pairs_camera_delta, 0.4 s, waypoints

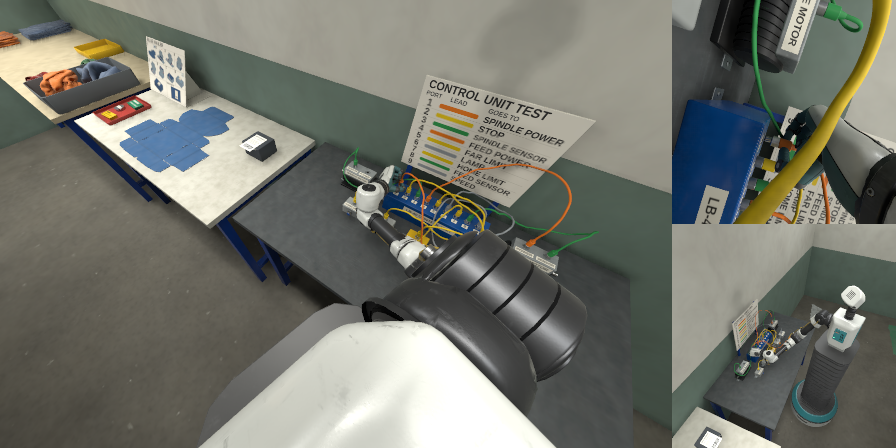R 258 -157 853, 92 5 40, -16 -86 49, 2, tips 16 35 106, 18 58 107, 7 46 62, -10 43 56, -22 42 51. Base. Head -39 55. Camera 730, 0 -57 -82

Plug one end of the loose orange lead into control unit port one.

position x=-2 y=+0 z=-3 rotation rx=+1.0 ry=+0.4 rz=-0.3 grip=-2 thumb thumb_x=+2 thumb_y=+12 thumb_z=-6 index index_x=+2 index_y=-12 index_z=-6 middle middle_x=+0 middle_y=+0 middle_z=-1 ring ring_x=+0 ring_y=+1 ring_z=-2 little little_x=+0 little_y=+1 little_z=-1 | base forward=+0 left=+0 turn_left=+0.0
